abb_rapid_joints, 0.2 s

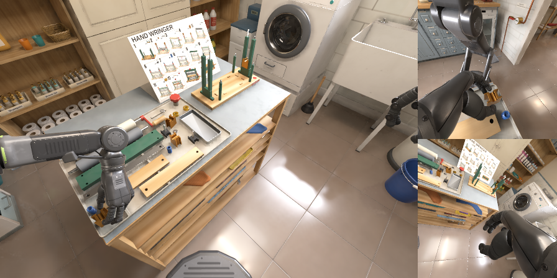R joints 95 100 -68 123 101 -75 6, 327 -396 1162, 0 0 -100, 94 34 0, 32, tips 15 23 124, 23 70 125, 6 71 126, -10 40 66, -22 39 60. L joints 77 52 -107 101 109 -94 -78, 253 302 883, -30 50 -81, 75 65 13, 34, tips 15 -22 125, 24 -71 125, 6 -71 125, -10 -40 66, -22 -39 60. Torso joints 352. Base. Head 0 50. Camera 71 -1 1439, 64 0 -77, 0 -100 0
T_ROB_R: MoveAbsJ [95.2,99.7,-68.2,122.9,100.7,-75.4,5.8], vmax, fine, tool0;
T_ROB_R: g_MoveTo 32.4;
T_ROB_R: Set_thumb [15.2,22.9,124.1];
T_ROB_R: Set_index [23.2,70.0,125.5];
T_ROB_R: Set_middle [6.4,70.5,125.5];
T_ROB_R: Set_ring [-10.2,40.0,65.6];
T_ROB_R: Set_little [-21.6,39.1,59.6];
T_ROB_L: MoveAbsJ [77.3,52.3,-107.2,101.1,109.0,-94.2,-77.9], vmax, fine, tool0;
T_ROB_L: g_MoveTo 34.0;
T_ROB_L: Set_thumb [15.1,-22.1,124.6];
T_ROB_L: Set_index [23.8,-71.0,125.3];
T_ROB_L: Set_middle [6.3,-71.3,125.2];
T_ROB_L: Set_ring [-10.0,-40.3,66.2];
T_ROB_L: Set_little [-21.5,-39.1,59.9];
Set_torso [352.0];
Set_base [0.0,0.0,0.0];
Set_head [0.0,50.0];

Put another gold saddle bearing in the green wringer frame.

T_ROB_R: g_MoveTo 32.5;
T_ROB_R: Set_thumb [15.3,22.9,124.2];
T_ROB_R: Set_middle [6.5,70.5,125.6];
T_ROB_R: Set_ring [-10.3,39.9,65.1];
T_ROB_R: Set_little [-21.3,39.1,59.8];
T_ROB_L: MoveAbsJ [76.1,51.8,-107.3,100.0,108.2,-93.3,-78.7], vmax, fine, tool0;
T_ROB_L: Set_thumb [15.2,-22.1,124.7];
T_ROB_L: Set_index [23.7,-71.4,125.8];
T_ROB_L: Set_middle [6.0,-70.8,125.8];
T_ROB_L: Set_ring [-10.0,-40.3,66.3];
T_ROB_L: Set_little [-21.3,-39.1,60.0];
Set_base [0.1,-0.1,0.0];
